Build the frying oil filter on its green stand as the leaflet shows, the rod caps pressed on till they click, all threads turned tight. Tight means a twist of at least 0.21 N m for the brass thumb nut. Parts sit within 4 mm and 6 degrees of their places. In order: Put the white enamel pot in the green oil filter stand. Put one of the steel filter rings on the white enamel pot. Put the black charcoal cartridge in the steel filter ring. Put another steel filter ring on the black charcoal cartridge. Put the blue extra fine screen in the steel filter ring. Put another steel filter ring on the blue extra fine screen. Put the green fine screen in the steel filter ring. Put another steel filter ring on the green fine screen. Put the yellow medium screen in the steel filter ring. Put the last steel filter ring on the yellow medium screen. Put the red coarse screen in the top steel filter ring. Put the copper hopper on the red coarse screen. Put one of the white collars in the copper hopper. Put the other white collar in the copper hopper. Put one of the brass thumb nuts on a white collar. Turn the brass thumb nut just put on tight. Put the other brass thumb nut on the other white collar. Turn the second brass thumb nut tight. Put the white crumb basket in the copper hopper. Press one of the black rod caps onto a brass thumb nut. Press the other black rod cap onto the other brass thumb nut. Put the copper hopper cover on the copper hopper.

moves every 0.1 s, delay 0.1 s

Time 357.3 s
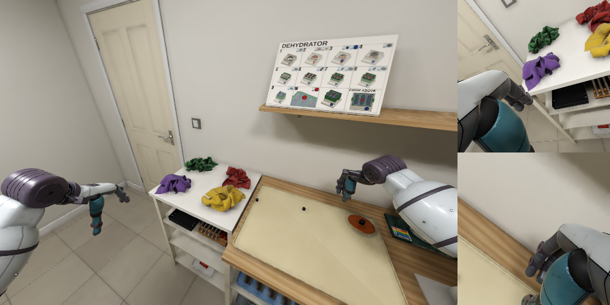C528 R635630392499600499533501594028t521534653i534582654m509582654e650600259 L392618352500600500494500400119t521514652i530370654m506370654e358625236

R454530521498496501500
R457530519
R466526514
R477520510e489508509
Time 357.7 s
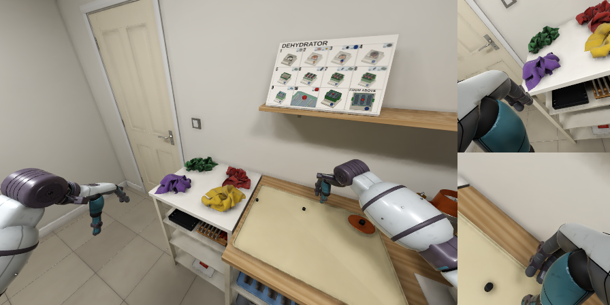C528 R619641399498600496529504596028t521534653i534582654m509582654e642605266 L392617352500600500494500400119t521514652i530370654m506370654e358625236

R489512505
hold
hold
hold
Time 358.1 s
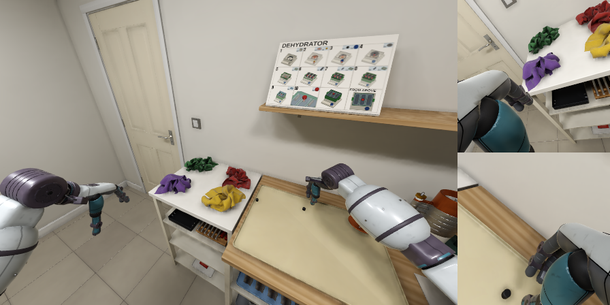C528 R613646402499600497529504596028t521534653i534582654m509582654e639607269 L392617352500600500494500400119t521514652i530370654m506370654e358625235

hold
R496510501
R493521502
R489531503
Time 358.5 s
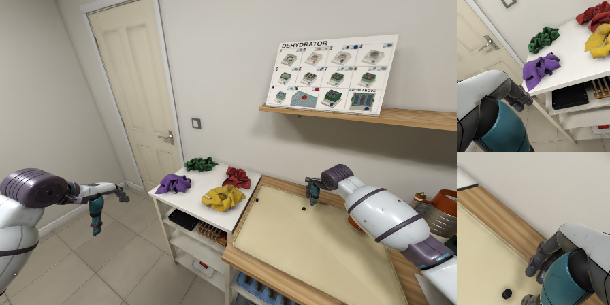C528 R611650402498600497529504596028t521534653i534582654m509582654e638609269 L392617352500600500494500400119t521514652i530370654m506370654e358625236

R490530504
R492525503
R495519501
R497514500
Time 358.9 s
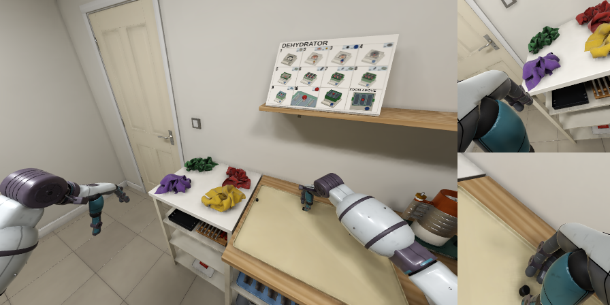C528 R608660403499600496529504596028t521534653i534582654m509582654e635613269 L392617352500600500494500400119t521514652i530370654m506370654e358625235

R498513500
hold
R500503500
hold
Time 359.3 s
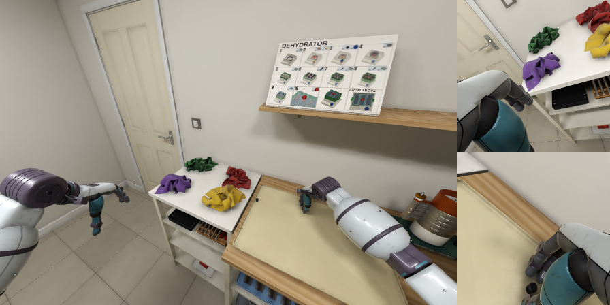C528 R607664403499600497529503596028t521534653i534582654m509582654e633615269 L392617352500600500494500400119t521514652i530370654m506370654e358625236

R500501500500499500500
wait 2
Ri499501500
Rt500504500i500497500m500497500
Rt500505500i500496500m500495500
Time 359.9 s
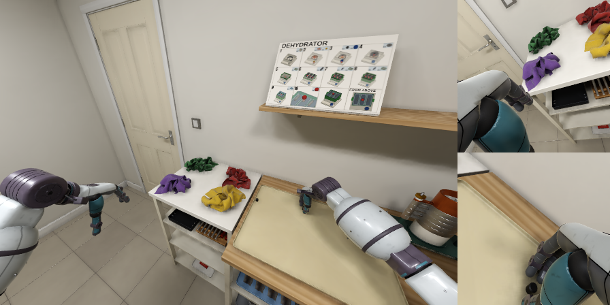C528 R607664403499600497528503596028t521534653i534582654m509582654e633615269 L392617352500600500494500400119t521514652i530370654m506370654e358625236

Ri500496500m500495500
Rt500504500i500495500m500495500
Rt500504500i500496500m500495500
Ri500495500m500495500
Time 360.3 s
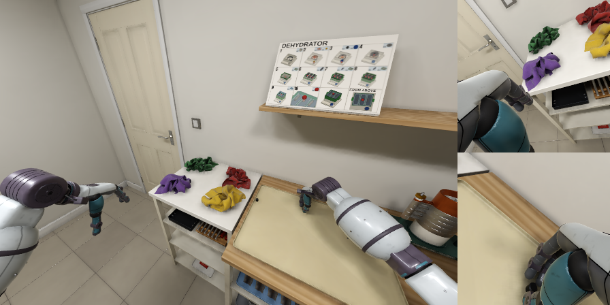C528 R607664403499600497528503596016t522539653i534576655m509575655e633615269 L392617352500600500494500400119t521514652i530370654m506370654e358625236

Rt500504500i500495500m500495500
Rt500504500i500495500m500495500
Rt500499500i500495500m500499500
Ri500495500
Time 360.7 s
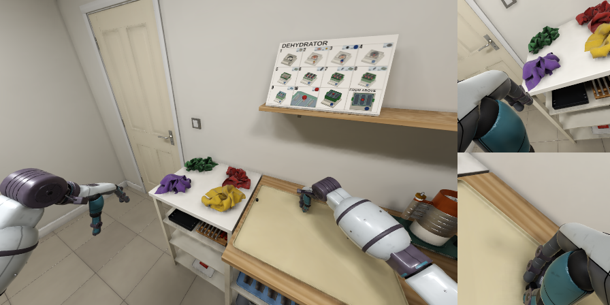C528 R607664403499600497528503596008t522542654i534570655m509571655e633615269 L392617352500600500494500400119t521514652i530370654m506370654e358625236

Ri500494500
Rt500505499i499500499m500497499
Rt500510498i499500499m499496499
hold
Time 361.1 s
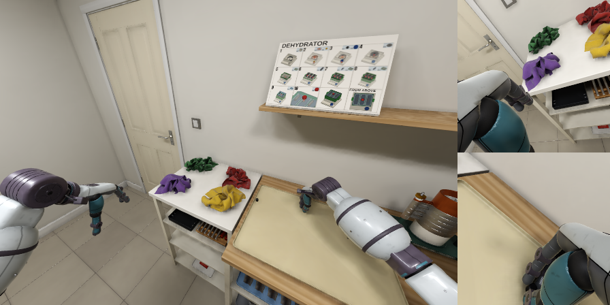C528 R607664403499600497528503596007t522542653i534568654m509570655e633615269 L392617352500600500494500400119t521514652i530370654m506370654e358625236

Rt500506499
Ri499497499
hold
Rt500506498m500497498
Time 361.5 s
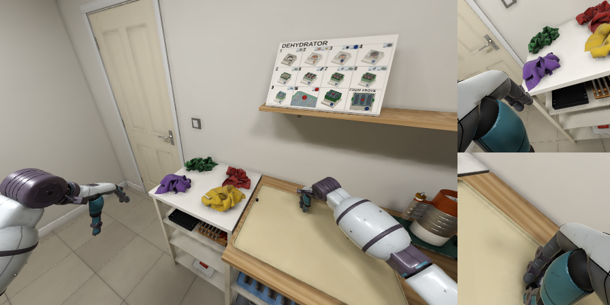C528 R607664403499600497528503596006t522543653i533569655m509570655e633615269 L392617352500600500494500400119t521514652i530370654m506370654e358625236

hold
R501499499
R503489498
R508478496
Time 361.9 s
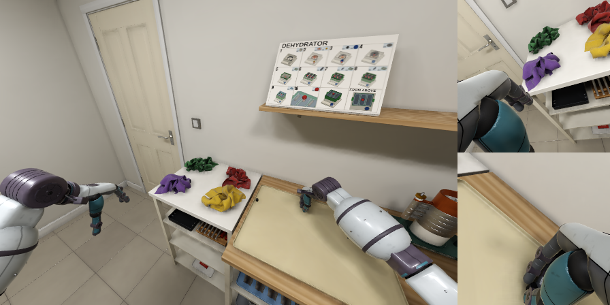C528 R608663403499600497528504596006t522543653i533569655m509570654e634615269 L392617352500600500494500400119t521514652i530370654m506370654e358625235

R520468489
R532466481e525482482
R540466476500501500500e530479477
R543466475500502500500
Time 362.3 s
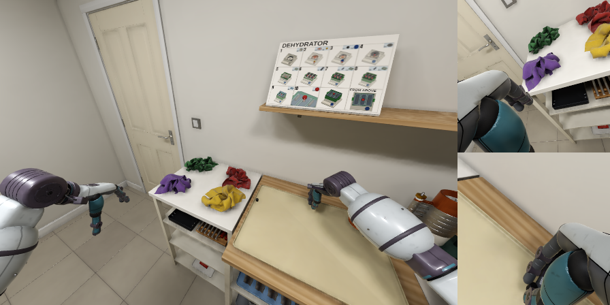C528 R619649397499600497528503596006t522543653i533569655m509570654e643608262 L392617352500600501494501400119t521514652i530370654m506370654e359625235

R543468475500504500500
R544467475501505500500
R543468474501505500500
R544469473501505500500
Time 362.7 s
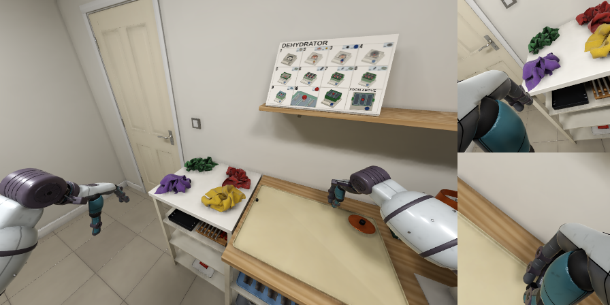C528 R634638388499600499533501594006t522543653i533569655m509570654e650603254 L392617352500600501494501400119t521514652i530370654m506370654e358625235

R544469474501504500500
R544470474501504500500e520477472
R544471474500504499500
R545470474500504499500
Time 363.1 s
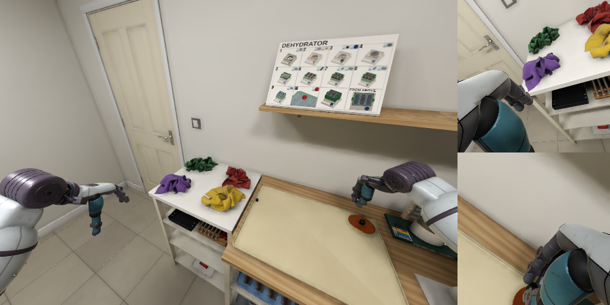C528 R654624376500600501540499592006t522543653i533569655m509570654e661592239 L392617352500600501494501400119t521514652i530370654m506370654e358625235

R545471474501503500500
R546472474501503500500
R546473475501504500500
R547473476501504500500
